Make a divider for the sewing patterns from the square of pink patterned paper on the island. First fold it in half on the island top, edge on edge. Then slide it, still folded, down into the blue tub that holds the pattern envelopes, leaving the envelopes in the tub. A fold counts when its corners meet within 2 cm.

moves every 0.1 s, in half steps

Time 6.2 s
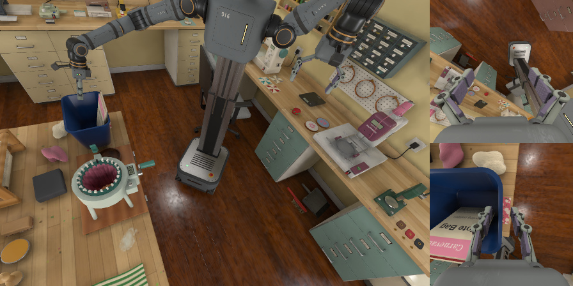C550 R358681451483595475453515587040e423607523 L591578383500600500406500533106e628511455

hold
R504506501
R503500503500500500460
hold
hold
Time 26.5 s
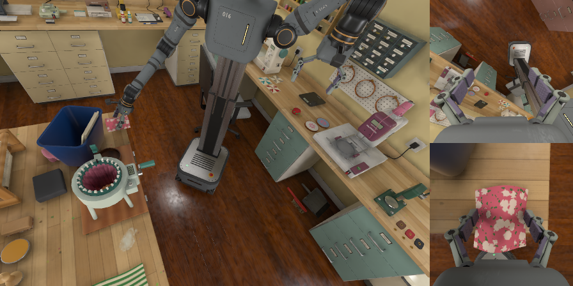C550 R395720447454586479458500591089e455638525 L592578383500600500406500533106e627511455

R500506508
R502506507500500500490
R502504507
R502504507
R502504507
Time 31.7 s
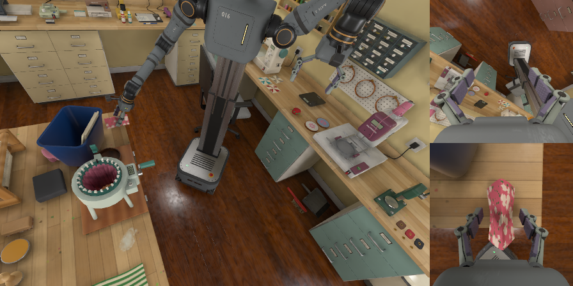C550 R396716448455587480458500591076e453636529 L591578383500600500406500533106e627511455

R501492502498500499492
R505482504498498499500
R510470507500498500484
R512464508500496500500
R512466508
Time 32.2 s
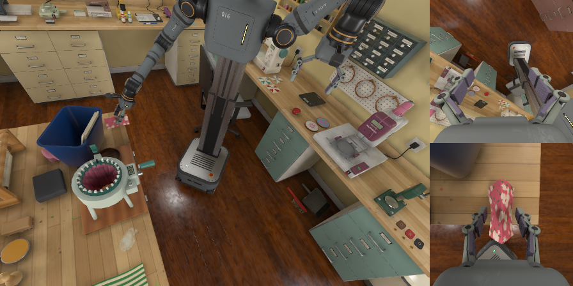C550 R398712449455587479457500590060e451634532 L591578383500600500406500533106e627511455

hold
hold
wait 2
R500498500500500500460
R501498502500500500460
R501498502500500500460
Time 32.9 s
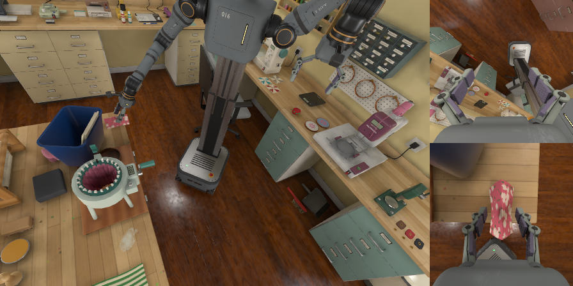C550 R398710449455587478457500590060e450633534 L591578383500600500406500533106e627511455

hold
R501498502499500502460
R500498500499500502460
R502498501500500500471
hold
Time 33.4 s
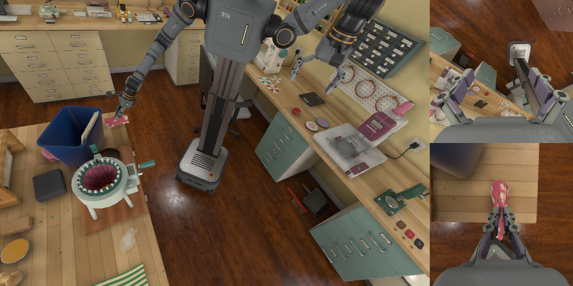C550 R398710449455587478457500590002e450633534 L591578383500600500406500533106e627511455

R501498502
hold
R499498504501500502500
R495496511514500509500
R492492520527500515500
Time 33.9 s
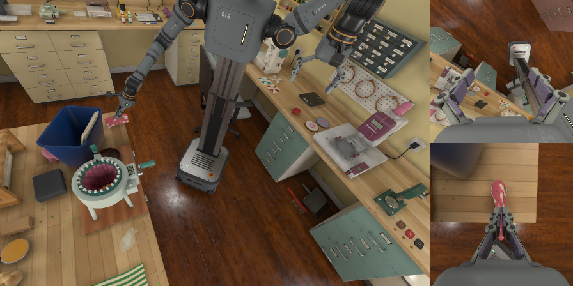C550 R398710450454587480457498590001e450633533 L591578383500600500406500533106e627511455

R487490528540500519500
R486490533545500522500
R485494535549500524500
R484496539549500524500
R484500539549500525500
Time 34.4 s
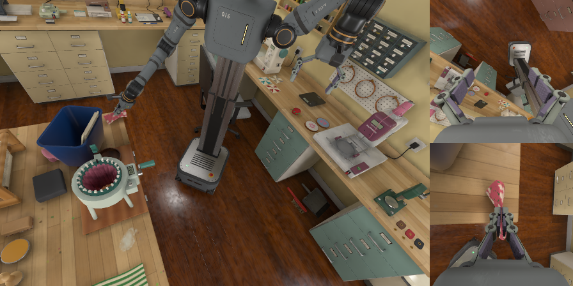C550 R395709455443582504459467585001e456639526 L591578383500600500406500533106e627511455

R484502539549500525500
R489508528549500525500
R496514513547500523500
R506522494540500521500
R513526479533500516521
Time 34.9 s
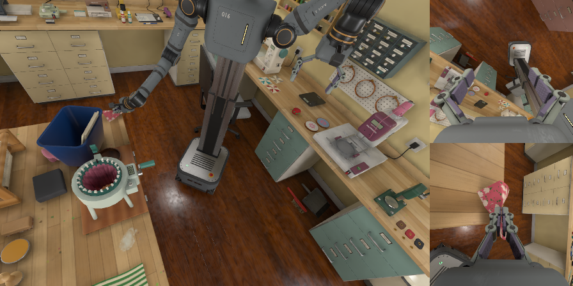C550 R393711460431567528466437570001e464644513 L591578383500600500406500533106e627511455

R515522477
hold
hold
hold
hold
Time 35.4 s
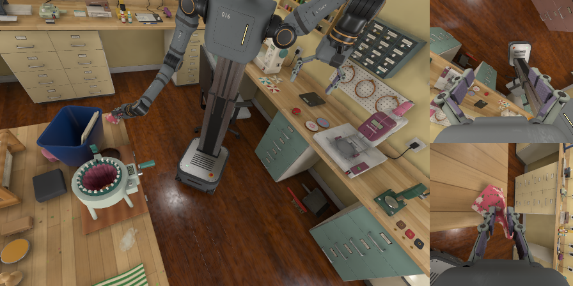C550 R395714457429561534469429564022e468646505 L591578383500600500406500533106e628511455

R500498500
R509496484
R517492464498500499500
R526482449487500494500
R527474447474500488500
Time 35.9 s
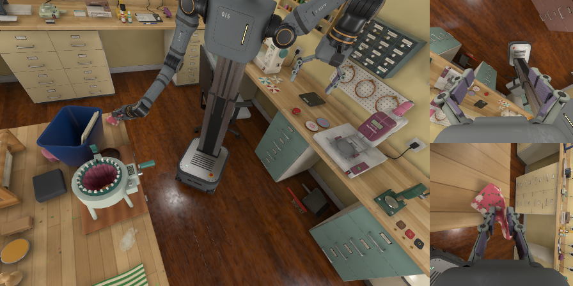C550 R396713453429562533469431565023e469646502 L591578383500600500406500533106e627511455

R520476462474500488500
R512484481
hold
hold
hold
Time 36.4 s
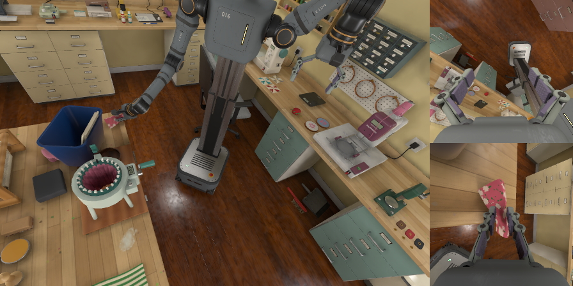C550 R399710448432569525466440572023e469646504 L591578383500600500406500533106e628511455

hold
hold
R499498502
hold
hold
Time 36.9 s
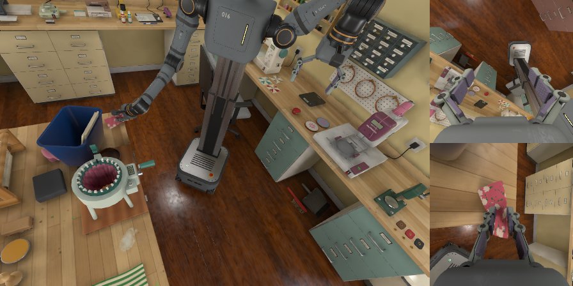C550 R399710448432569525466440572023e469646504 L591578383500600500406500533106e628511455

R499498502500500500522
hold
hold
hold
hold
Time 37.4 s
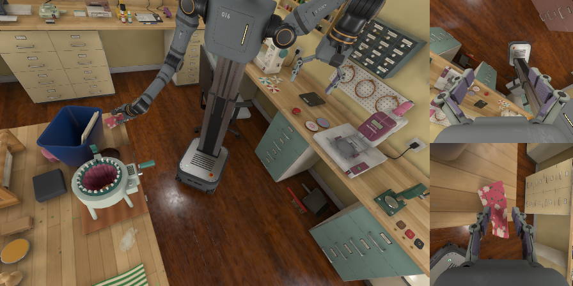C550 R399710447432569525465440572044e469646504 L591578383500600500406500533106e628511455

hold
R499498504496500499506
R496498505484498497500
R494498506469496493512
R491498508459494491500
R491496508453494490507
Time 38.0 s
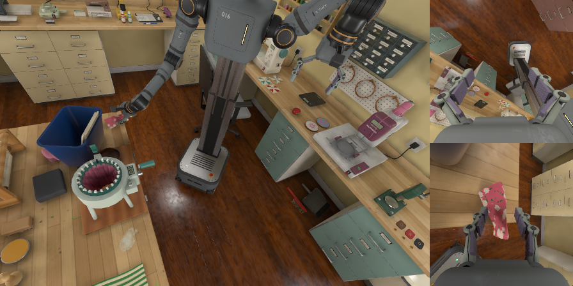C550 R398710448434573516463450578056e467645511 L591578383500600500406500533106e628511455

R490496505451494489500
R486498504451494489500
R482500499450496491500
R475504494450496493504
R469506493449496495500
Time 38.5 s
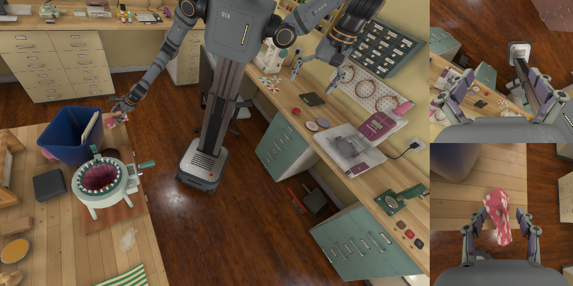C550 R395710448438578489458479588066e459640526 L591578383500600500406500533106e628511455

R467506492451496495500
R476504495465498498500
hold
hold
hold
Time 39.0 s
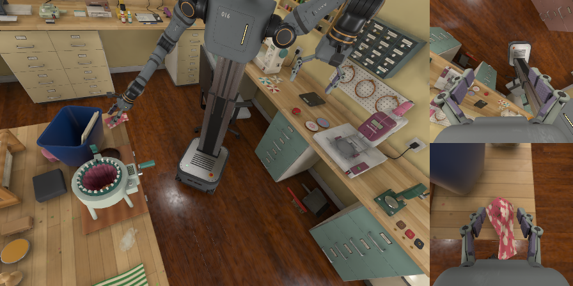C550 R391711447440574471457500590066e455636532 L591578383500600500406500533106e627511455

hold
hold
R501498502500500500460
R499498502500500500460
R499498502500500500460
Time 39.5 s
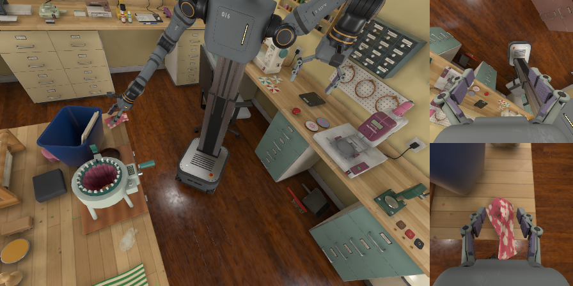C550 R391711447440574471457500590062e455636532 L591578383500600500406500533106e627511455

R499498502500500500460
R501498502500500500460
R501498502500500500461
hold
hold
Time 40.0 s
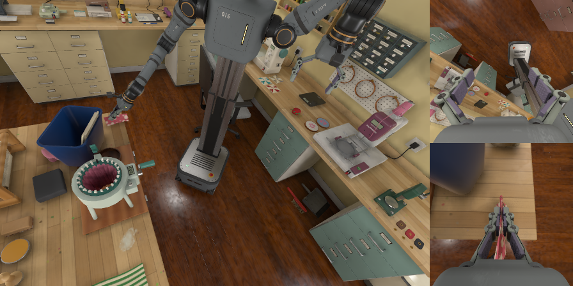C550 R391711447440574471457500590002e455636532 L591578383500600500406500533106e627511455

hold
hold
R501496502502500501500
R499486504509500505500
R498476508518500510500
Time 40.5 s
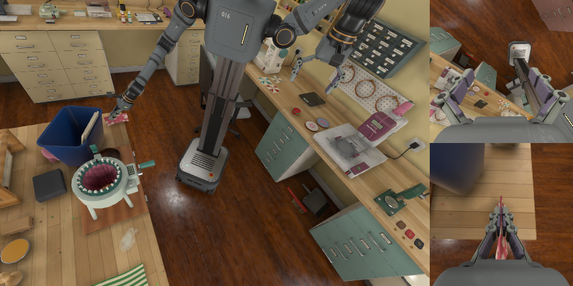C550 R391711447439574472457498590001e455636532 L591578383500600500406500533106e627511455

R493476515527500515500
R491482522535500517500
R490488526538500518500
R489492528540500519500
R486496531542500521500
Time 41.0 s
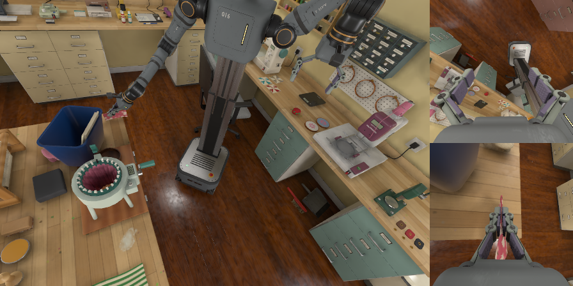C550 R389708451432572488458475587001e457638529 L591578383500600500406500533106e627511455

R485500535542500521500
R484502537542500521500
R485504535542500521500
R487512529542500521500
R492520519544502522500
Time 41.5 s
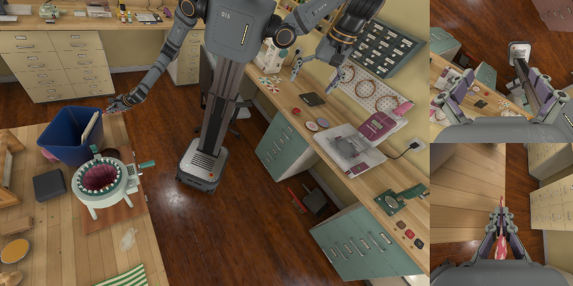C550 R386708457423563507463446576001e461642522 L591578383500600500406500533106e627511455

R502528501540502521500
R510530486535500517500
R512524483
hold
hold
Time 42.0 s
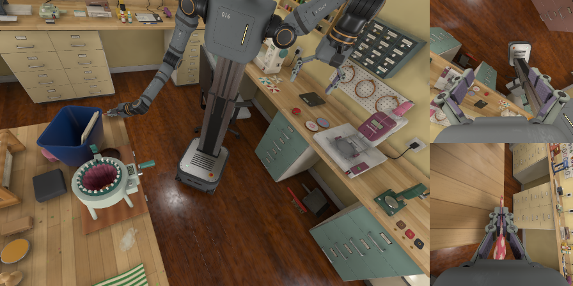C550 R386713456417552519470428563001e467645509 L591578382500600500406500533106e627511455

hold
hold
hold
R501498502500500500521
hold
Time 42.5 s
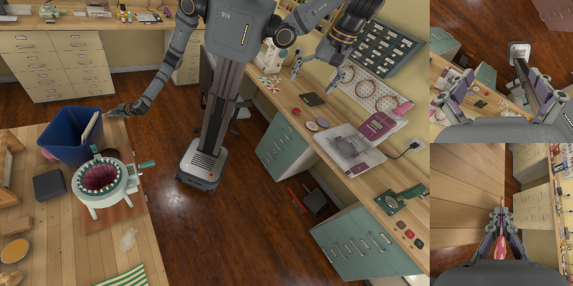C550 R386714456417552519469428563001e467645509 L591578383500600500406500533106e628511455

hold
hold
hold
hold
R503498497
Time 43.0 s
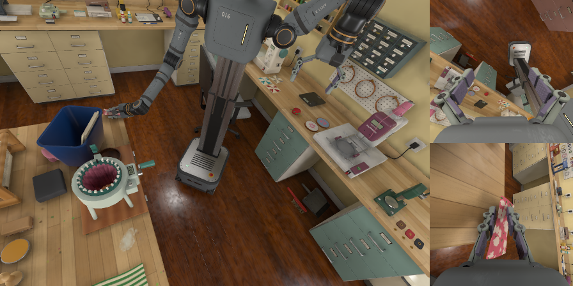C550 R387714456417552519470428563022e467645509 L591578383500600500406500533106e628511455

R511498478
R521494460498500499500
R522488455492500498500
R522482456483500493500
R519480466478500489500
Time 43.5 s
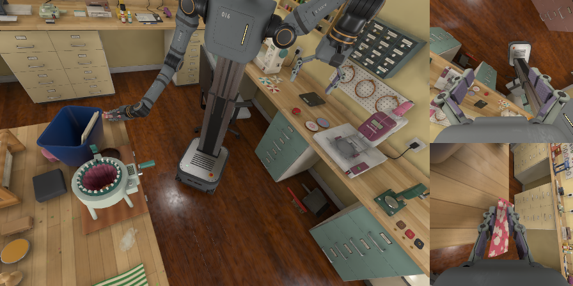C550 R389713449417554518469431565022e469646505 L591578383500600500406500533106e627511455

R515480471476500489500
R510486482
R505490489489500495500
R503496497
hold
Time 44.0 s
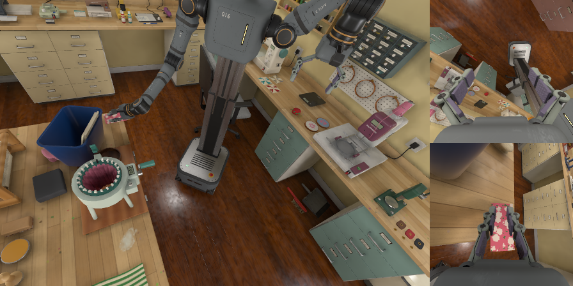C550 R391710446420560512465440572022e468646508 L591578383500600500406500533106e628511455

hold
hold
R495498503488502490495
R489496501479504481491
R484494497469504472500
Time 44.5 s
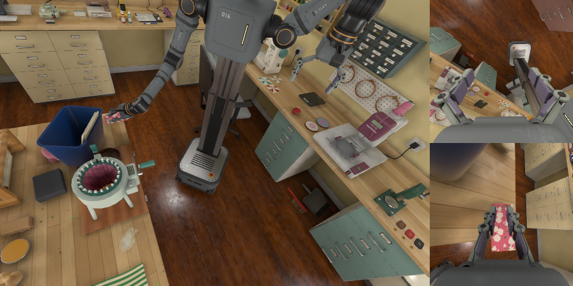C550 R391710445423563509464444575018e467645509 L591578383500600500406500533106e628511455

R482494497466504467482
R481494494464504466500
R483494495462504465500
R483492495462504465500
R485492495462504465500
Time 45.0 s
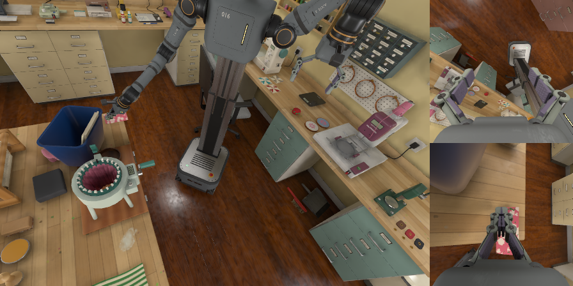C550 R387709444438579495457472586000e456640518 L591578383500600500406500533106e628511455

R483492495463504464500
R484496497464506466500
R484518505474504475500
R485542514
R491560516
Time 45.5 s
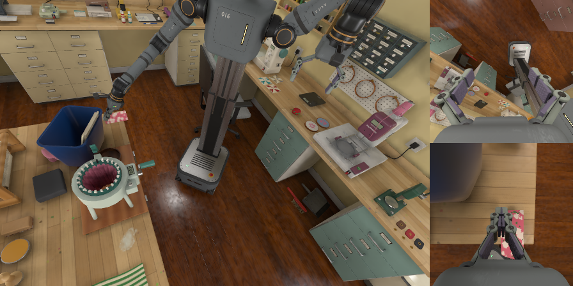C550 R384711444454586479457499590000e447634523 L591578383500600500406500533106e628511455

R496560511
R500542506
R501518502
R503490503
R506474506
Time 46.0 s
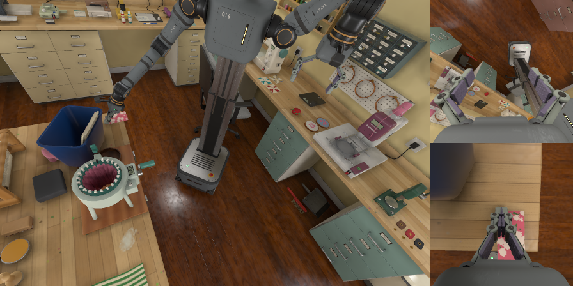C550 R384718445455586478457500590000e449636521 L591578383500600500406500533106e628511455

R528470517
R550480528
R552508529
R536528519
R516530509
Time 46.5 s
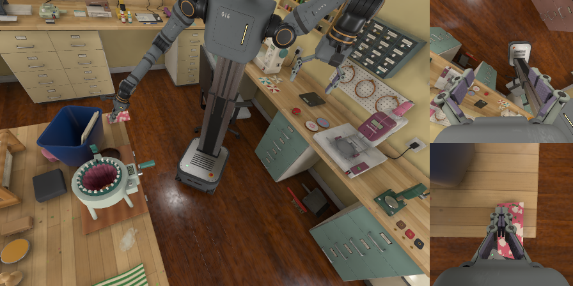C550 R390717449455586478457500590000e450635528 L591578383500600500406500533106e627511455

R506516502
R502490501
R505474504
R523470513
R545478524
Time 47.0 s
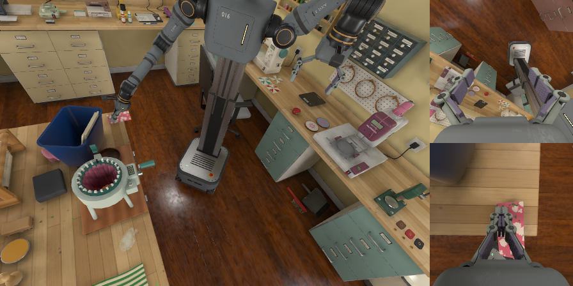C550 R391716449455586478457500590000e450635529 L591578382500600500406500533106e627511455

R546506527
R532528518
R514530509
R506520502
R505508504
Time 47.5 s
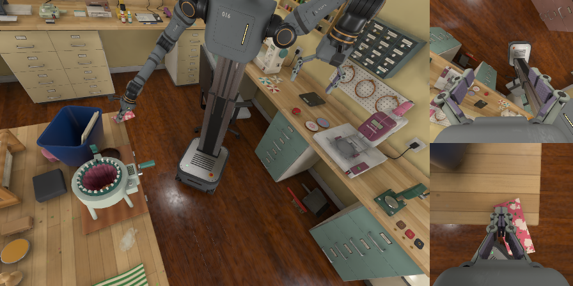C550 R397718452454586478456500590000e454635532 L591578383500600500406500533106e627511455

R510506507
R515504511
R517502512
R515490511
R510472507
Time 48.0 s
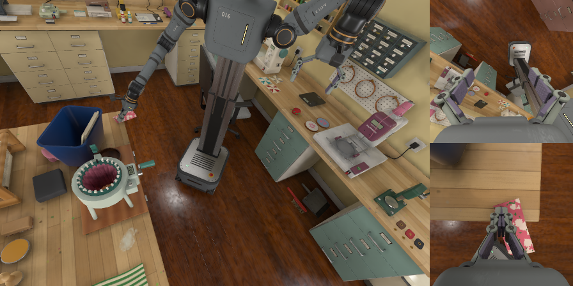C550 R399718453454586478457500590000e454635534 L591578383500600500406500533106e627511455

R506448502501500498500
R503432497
R503442497
hold
R502484501
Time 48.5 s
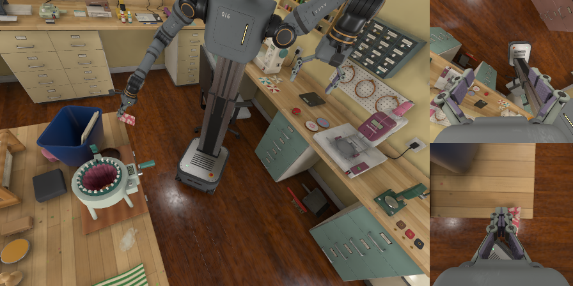C550 R400709453455587478457500590000e449630538 L591578383500600500406500533106e627511455

hold
hold
hold
hold
hold
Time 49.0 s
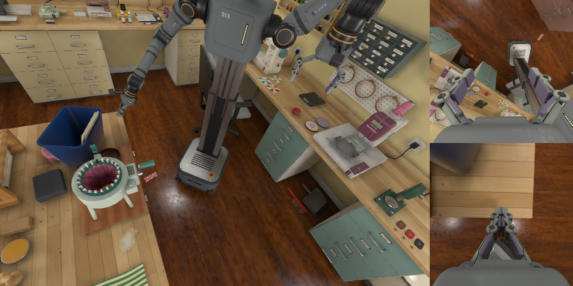C550 R400708453455587478457500590000e449630538 L591578383500600500406500533106e627511455

hold
hold
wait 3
R525494520500500500524
R551490539500498500540
R570488557501492498540
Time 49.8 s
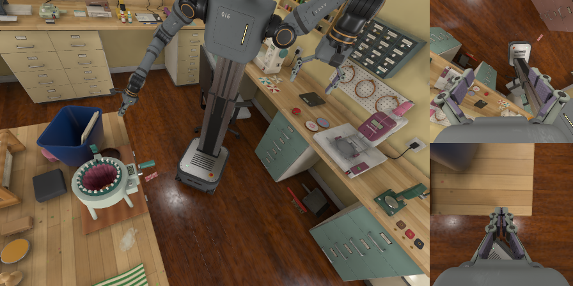C550 R403708455455587478456500590005e449629540 L591578383500600500406500533106e627511455

R576492565501488496540
R576498574502482494540
R573504577504478493540
R571508581505474491530
R567510575505472491500
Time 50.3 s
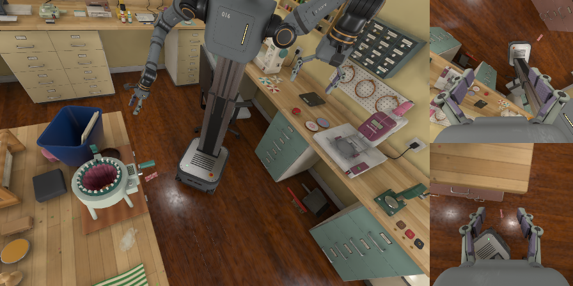C550 R417708468460588475446500584073e447617553 L591578383500600500406500533106e627511455

R549508557504480493500
R529504534504488495500
hold
hold
hold
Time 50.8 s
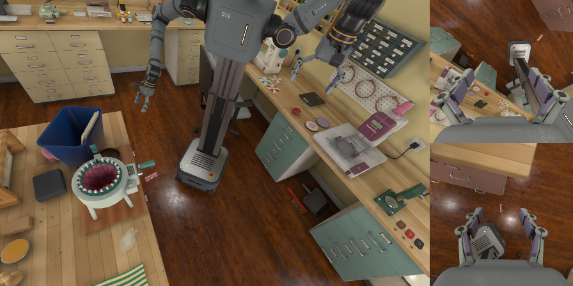C550 R423709475465590473439500579075e444610556 L591578383500600500406500533106e627511455

hold
hold
hold
hold
R501498504
hold
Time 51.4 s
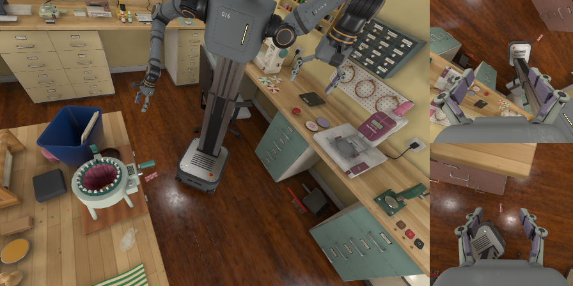C550 R423709475465590473439500579075e444610556 L591578383500600500406500533106e627511455

hold
hold
hold
R502502501 L501502502
R502508501e502512501 L501508502e500510500
R502518501e502520501 L501516502e498518499
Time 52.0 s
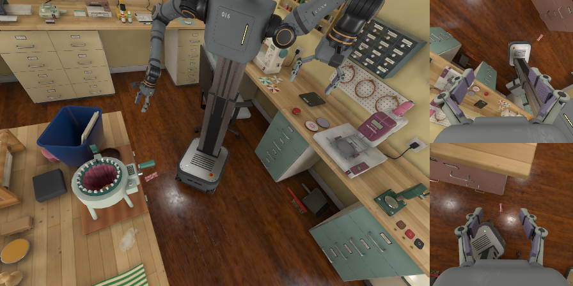C550 R423709475465590473439500579075e445610556 L591579383500600500406500533106e627511455

R501526502e498526499 L501526502e500528500
R499534502e498534499 L501534502e500536500
R499542502e500544500 L501544502e500544500
R499552502e504554501 L503552503e502552499
R502560501e512566502 L503560503e502558499
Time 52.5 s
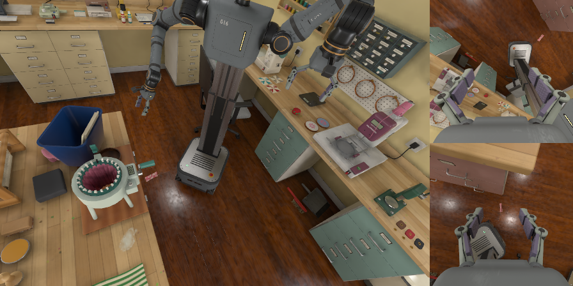C550 R423718475465590473439500579075e445617556 L591587383500600500406500533106e627518455

R502566501e516572503 L503564503e505560497
R502564501e512570502 L501564502e503560497
R502558501e504562501 L501560502e501558498
R501558502e502560501 L501558502e500558500
R501556502e500558500 L501556502e500558500
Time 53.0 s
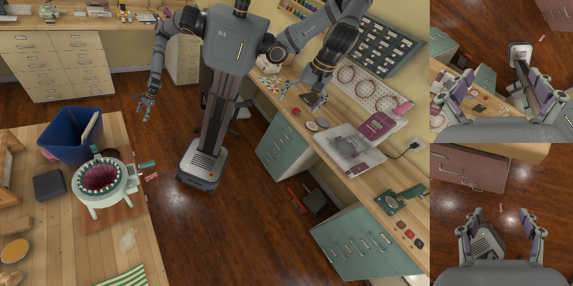C550 R423730475465590473439500579075e447630556 L591599383500600500406500533106e628530454

R501558502e502558501 L501556502e500558500
R501554502e496554499 L501554502e500556500
R502554501e498556499 L501556502e498556499
R500554500e496554499 L501554502e498556499
R500556500e500558500 L501556502e500558500
